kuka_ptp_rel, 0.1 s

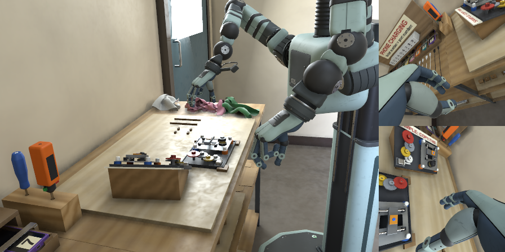R joints 139 44 54 137 53 12 -20, 426 -146 185, 0 1 -100, 95 30 0, 78, tips 12 -6 105, 20 84 105, 6 85 105, -8 34 55. L joints 165 10 -55 133 -36 -5 -42, 367 400 201, -1 -1 -100, -100 0 1, 20, tips 12 -23 104, 20 -56 106, 5 -55 105, -8 -34 55. Torso joints 683. Base. Camera 595 1012 527, -9 -93 -35, -99 12 -6

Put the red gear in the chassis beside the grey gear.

R: PTP_REL {A1 3.00, A2 7.13, A3 -1.59, A4 0.97, A5 0.90, A6 -3.18, A7 -7.97}
R: GRIP(80.6)
R: SET_index({index_x 0.1, index_y 2.9, index_z -1.1})
L: GRIP(20.2)
